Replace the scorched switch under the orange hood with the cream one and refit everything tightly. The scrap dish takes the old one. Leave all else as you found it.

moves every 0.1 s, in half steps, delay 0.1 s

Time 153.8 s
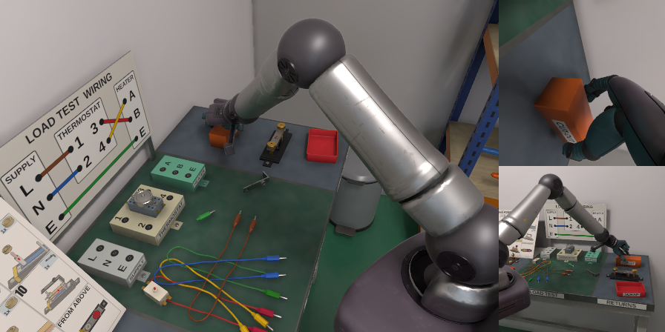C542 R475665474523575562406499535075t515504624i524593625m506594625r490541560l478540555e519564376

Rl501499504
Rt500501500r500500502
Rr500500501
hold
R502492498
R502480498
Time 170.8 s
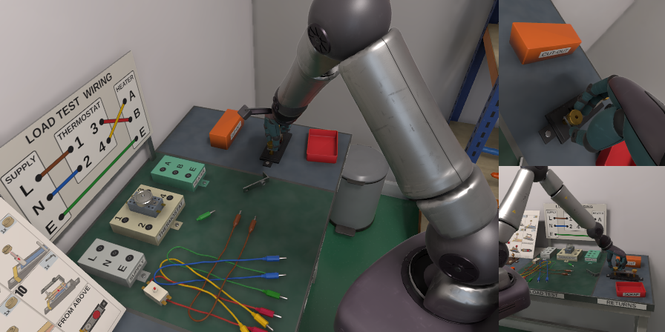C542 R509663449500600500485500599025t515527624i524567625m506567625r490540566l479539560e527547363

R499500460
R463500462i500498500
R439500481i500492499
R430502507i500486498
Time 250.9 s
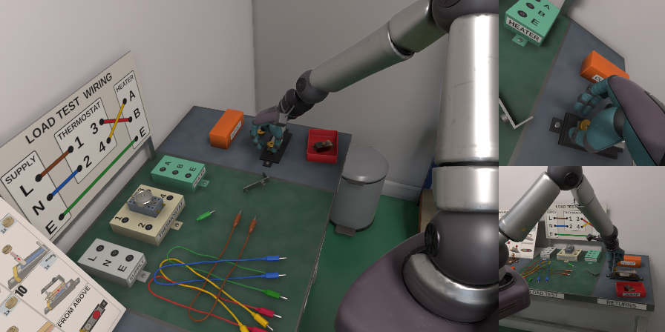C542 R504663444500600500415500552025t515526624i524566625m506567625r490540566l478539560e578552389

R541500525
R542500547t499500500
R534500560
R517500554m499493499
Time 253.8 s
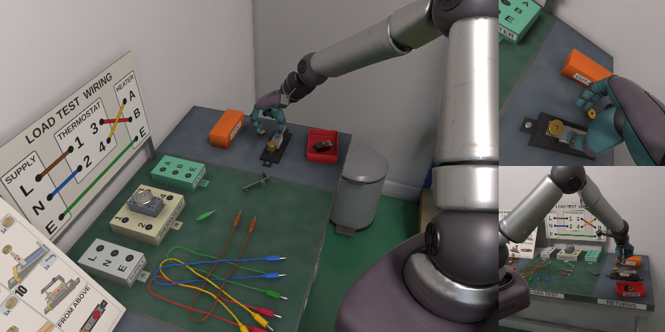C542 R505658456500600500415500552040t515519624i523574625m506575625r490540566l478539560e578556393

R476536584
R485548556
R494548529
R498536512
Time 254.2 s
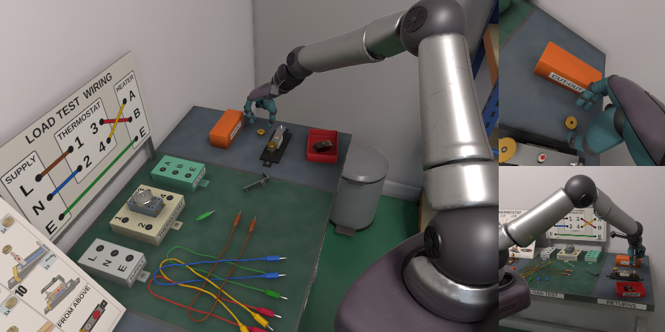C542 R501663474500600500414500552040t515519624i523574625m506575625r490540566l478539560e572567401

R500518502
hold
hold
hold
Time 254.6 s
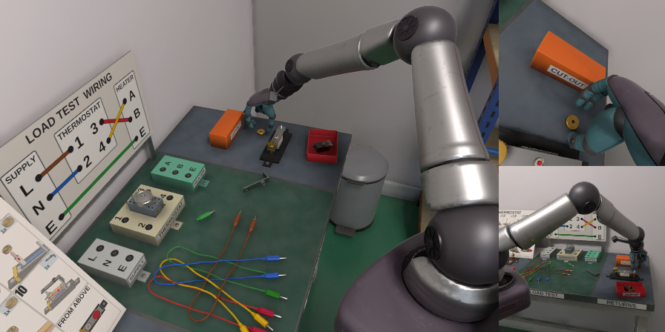C542 R500668476500600500415500552040t515519624i523574625m506575625r490540566l478539560e571571403

R500508498t500505500i500495500m500495500
R499516496
R499522496i500495500m500495500
R501522496t500504500i500495500m500495500
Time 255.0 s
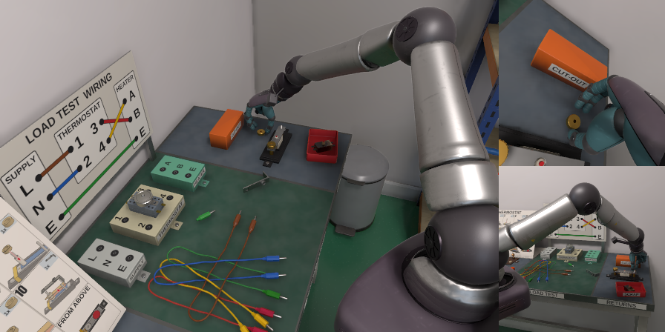C542 R500670476500600500415500552032t515523624i523570625m506571625r490540566l478539560e571572404

R502516498i500495500m500495500
Rt500504500i500495500m500495500
Rt500504500i500495500m500494500
Rt500504500i500495500m500495500
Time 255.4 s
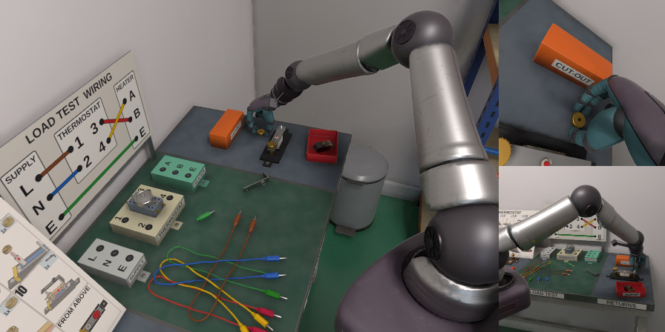C542 R500672476500600500415500552022t515527624i523564625m506565626r490540566l478539560e571573404

Rt500504500i500495500m500494500
Rt499500500i500499500m500499500
Rt500507498i500497499m500497498r500500499l501500499
Rt501514496i499495498m499494497r500500497l501500497
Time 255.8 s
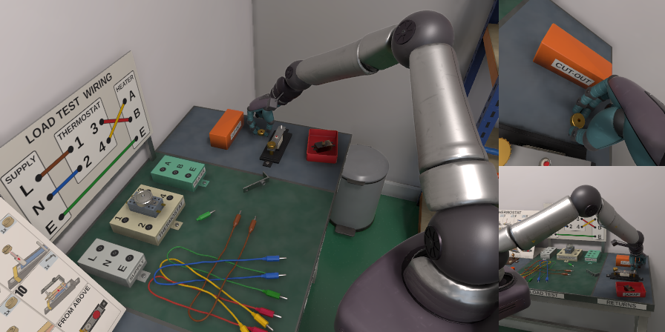C542 R500672476500600500415500552019t515527625i524561626m506561626r490540566l478539560e571573404

Rt502518494i499492497m499492496
Rr500500497l501500497
Rt501517495i499491497m500491496r500500497l501501497
hold
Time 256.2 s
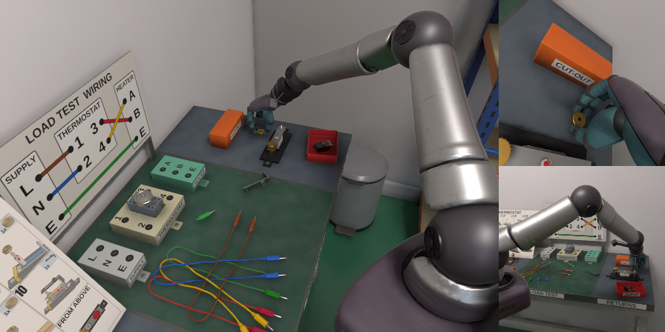C542 R500672476500600500415500552015t516530624i524561625m506561625r490540563l479539557e571573404

Rr500500497l500500498
Rr500500497l500500498
R500496498
R500488498
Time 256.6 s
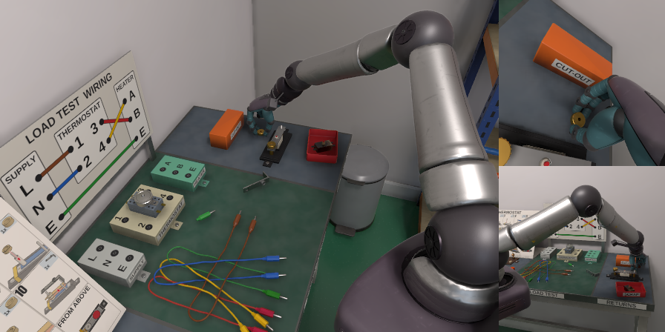C542 R500672476500600500415500552015t516530624i524560625m506561625r490540559l479539553e571573404

R502476498r500501498l500501498
R504454498
R511438495
R529430488r499501499l500501499
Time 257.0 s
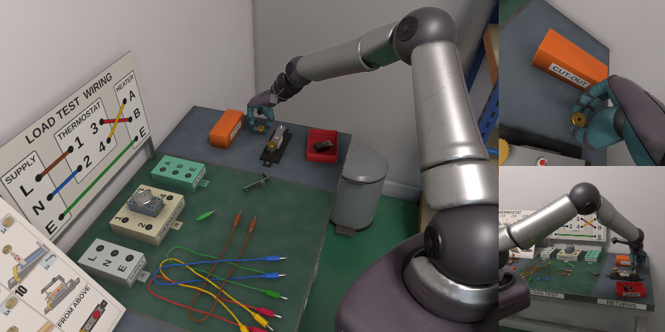C542 R501668476500600500415500552015t516530624i524560625m506561625r491541557l479540551e571572403

R548436484
R566456480
R571480475i498491497r500502499l500501500
R560500478
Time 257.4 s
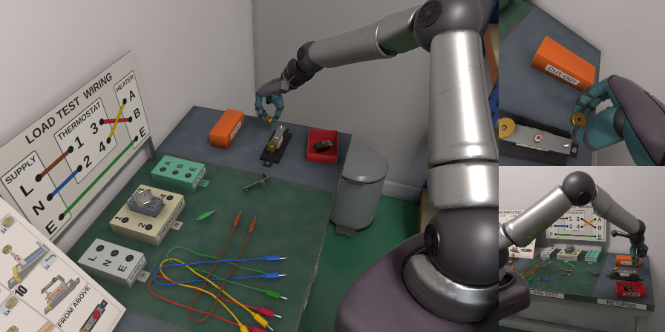C542 R508658473500600500415500552015t516530624i524560625m506561625r490542556l478541551e577564399

R540510485
R521510491
hold
hold
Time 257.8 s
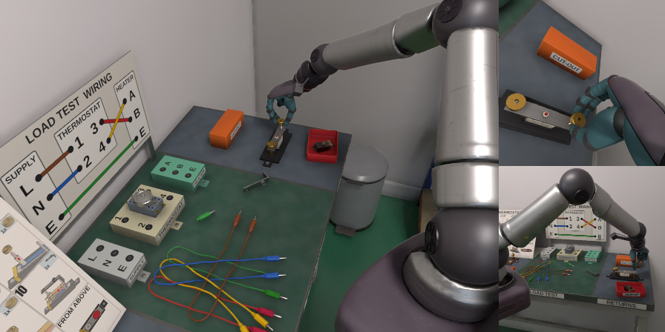C542 R515659471500600500415500552015t516530624i524560625m506561625r490543556l478542551e583562397

hold
R502500498
R502504498
R502506498
R500506498
R500506498
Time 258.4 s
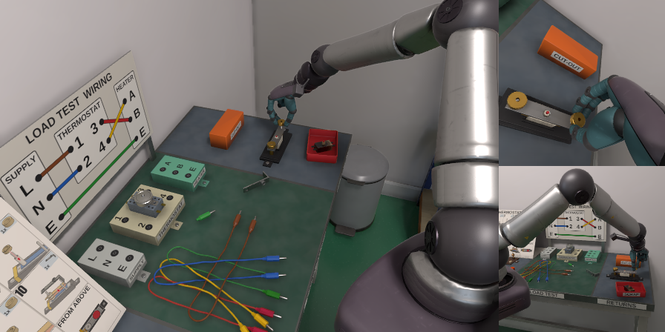C542 R515660471500600500415500552015t516530624i524560625m506561625r490543556l478542551e583562397

R500506498
hold
R502502498
hold
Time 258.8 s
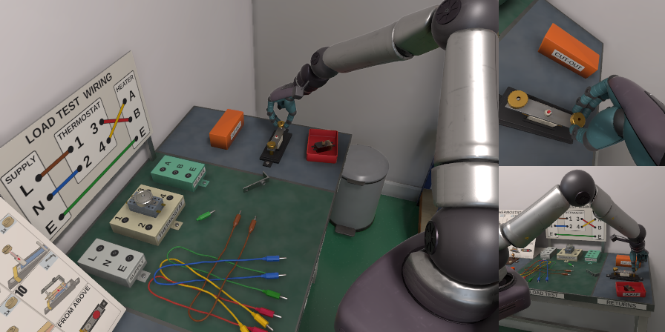C542 R515662471500600500415500552015t516530624i524560625m506561625r490543556l478542551e583563397

hold
hold
R500502500t501512497i498493498m500494498
R500504500t500504499i499498499m500498499
R500506498t500499500i500501500m500501500
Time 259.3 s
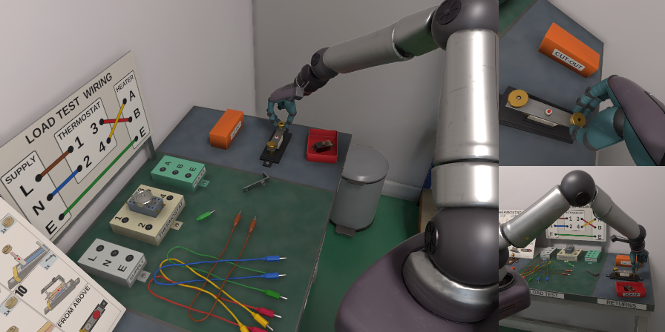C542 R515662471500600500415500552016t516530624i524560625m506561625r490543556l478542551e583563397

R499504496t500497500i501503500m500503500
R494502483t500497500i500503500m500504500
R492500471m500503500
R508498465t500501500
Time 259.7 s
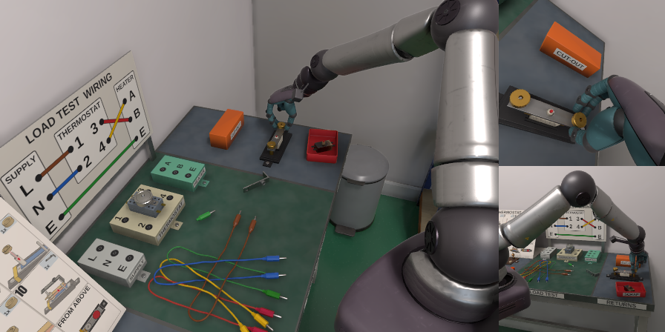C542 R515663470500600500415500552021t516527624i524563625m506564625r490543556l478542551e583564398

R529498472t500501500i500501500
R546498500
R546500532m499493498
R529502557m499486496
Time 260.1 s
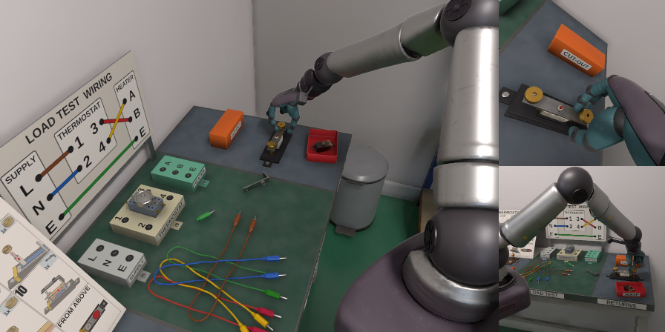C542 R517663466500600501414499551029t516527624i524565625m508578628r490543556l478542551e586561396

R506502564m498481495
R478502549i497490498m500485495
R452500518i498489498m500498500
R441498483i499499500m500505502r500498502l500499502
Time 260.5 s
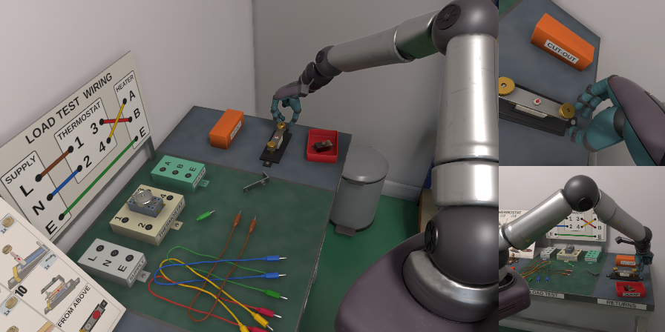C542 R518663476500600500415500552020t516527624i524565625m506560623r490543556l478542551e585566399

R452498456i500503500m500507502r500499504
R478498436r500499503l500499502
R499498430t508505500
R528498448t510511499r500500502l500500502
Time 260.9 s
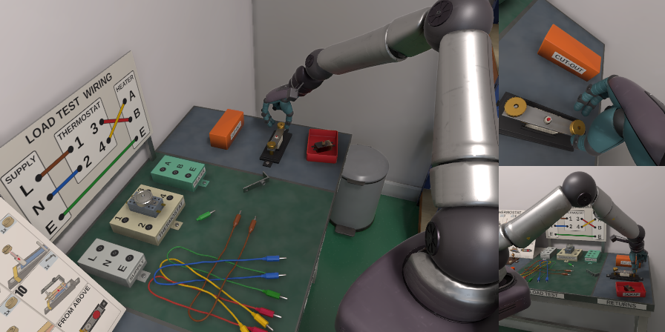C542 R512663469500600500415500552031t511520625i524566625m506566625r490542559l478541553e581564399

R554500479t503505499r500500503
R560500515t500501500r500501503l501498503
R552500542r500500502l501498503
R532500564t498499500m499492498r500500502l501499503
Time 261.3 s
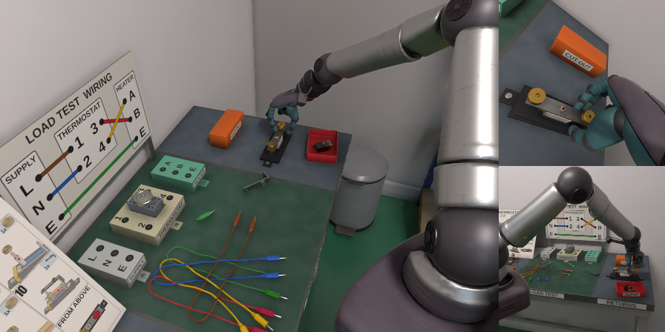C542 R517663466500600500414500551029t516528624i524566625m508577627r490542562l478540556e586561396

R506502564t499499500m499485497
R478500547i497492499m500489497r500499501l500500502
R450500518i498492499m500498500r500499501
R441498483i499498500m500502500
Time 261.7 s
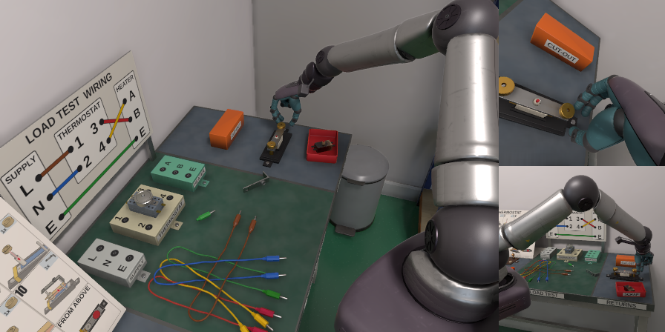C542 R519663475500600500415500552024t515527624i524568625m506564625r490542564l479539558e585567399

R450498456m500503501r500499501
R478498436i500501500r500499501
R499498428t508505500r500499501
R528498448t510511500r500500501
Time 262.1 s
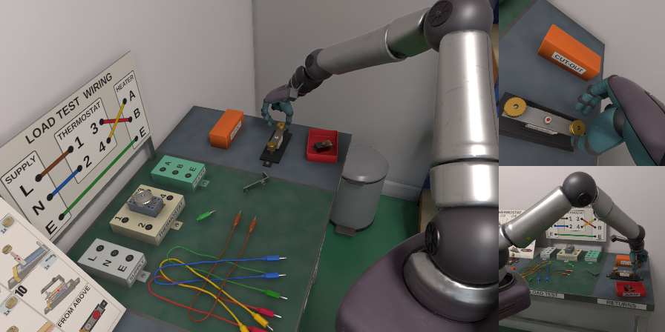C542 R512663470500600500415500552031t511520625i523566625m506566625r490540565l478539559e581564399

R554498479t503505500
R561500517t500501500
R552500542
R532500564m498492498
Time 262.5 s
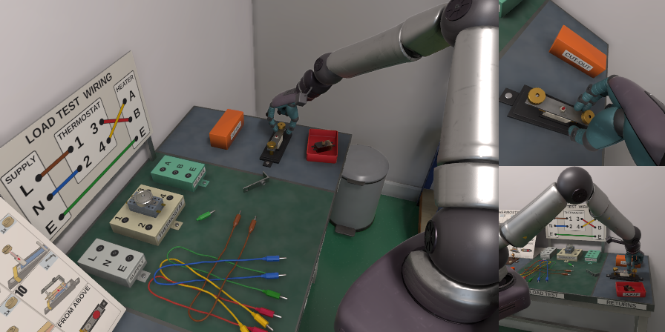C542 R517663466500600500414500551029t516528624i523566625m508577627r490540566l478539559e586561396

R506502564t499499500i500499500m498486496
R478502547i498492499m499489497
R450500516i499492499m500499500
R441498483i500498500m500502501
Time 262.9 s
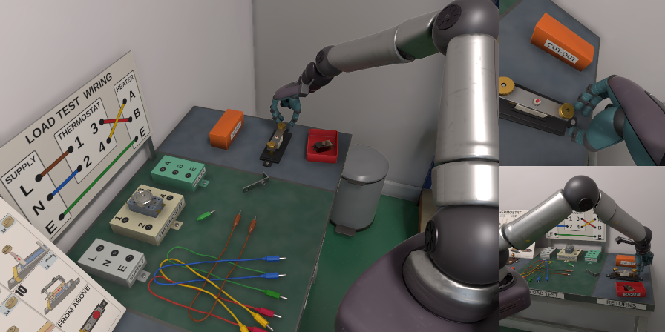C542 R518663476500600500415500552024t515527624i524567625m506564624r490540566l478539559e585567399

R450498456i500501500
R476498437i500501500
R499498428t509505500i500501500
R528498448t511511499
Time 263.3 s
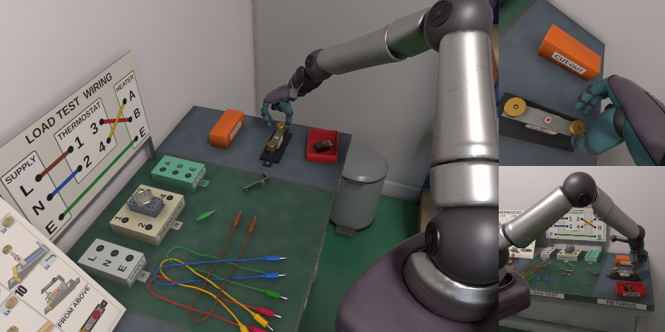C542 R512663470500600500415500552032t510519625i524567625m506567625r490540566l478539559e581564399

R556498479t504505499
R563498516t500501500
R549498538t498499500
R517500542m499492498
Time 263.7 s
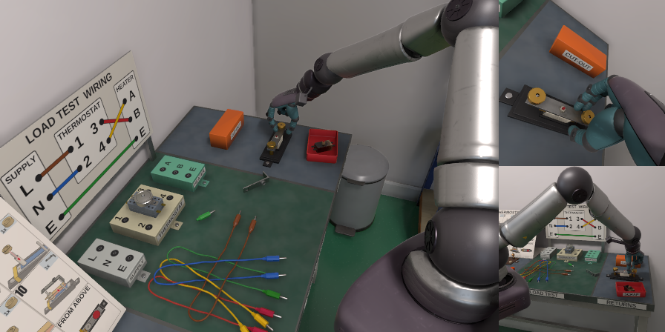C542 R517663466500600500414500551029t517527624i524567625m508577628r490540566l478539559e586561396

R483504524m499485496
R477502509i498494499m500487496
R482500500i498493499m500491497
hold
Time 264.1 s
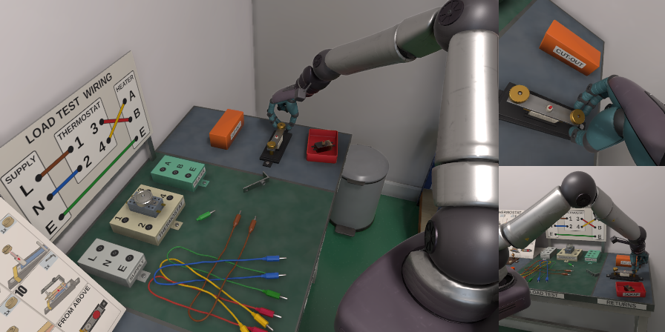C542 R516663471500600500415500552024t515527624i524567625m506565624r490540566l478539559e585564398

Ri500499500m500497500
R500498498i500501500m500499500
hold
R495498489m500501500
R487498473
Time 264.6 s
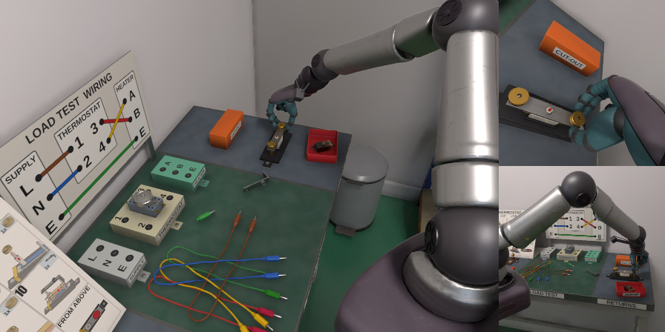C542 R516663471500600500415500552023t515527624i523566625m506563624r490540566l478539559e584564398

R495498464m500501500
R520498465m499500500
R543498487m499500500
R553500520
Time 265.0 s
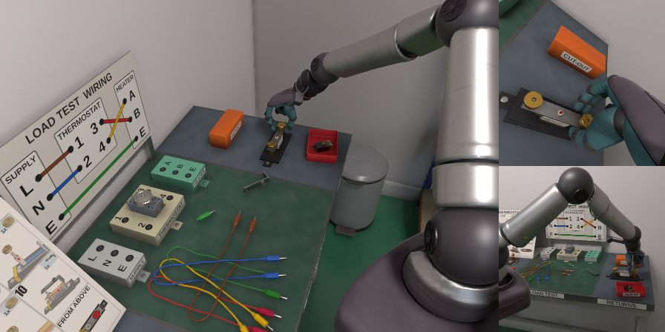C542 R515663466500600500414500552026t515527624i523567625m506568626r490540566l478539559e584561396

R542502549m500491498
R519502568m499484496
R492502564m499482495
R461502541i497490499m500492498
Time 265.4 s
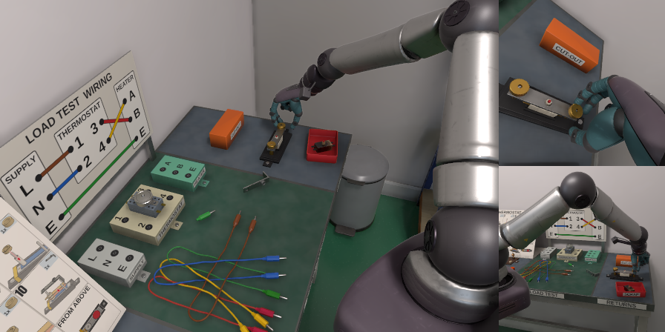C542 R519663471499600500414500551031t515527624i526575627m506570626r490540566l478539559e587564398

R440498502i499495499m500502501
R439498467i500499500
R463498444m500504501
R489502429
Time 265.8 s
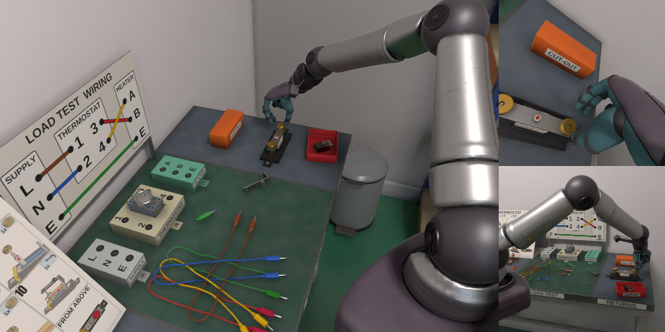C542 R512663474500600501415500552028t507523624i523566625m506565625r490540566l478539559e581566400

R523504427t513506501i500501500
R561504442t515510500
R586504481t504504500
R579502520t499500500
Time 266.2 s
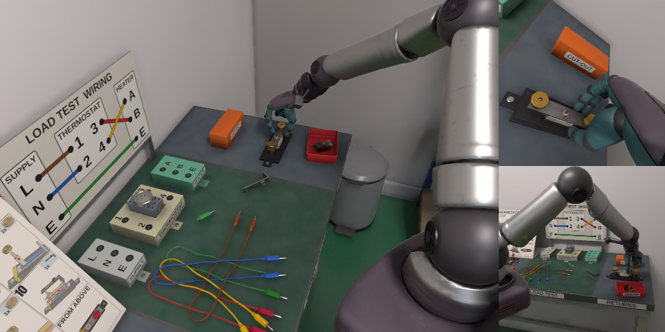C542 R516663464500600501414500552027t518528624i523567625m507573627r490540566l478539559e584561396

R549504556m499488497
R511504585m496480496
R481502587m493475495
R465498561m495473493
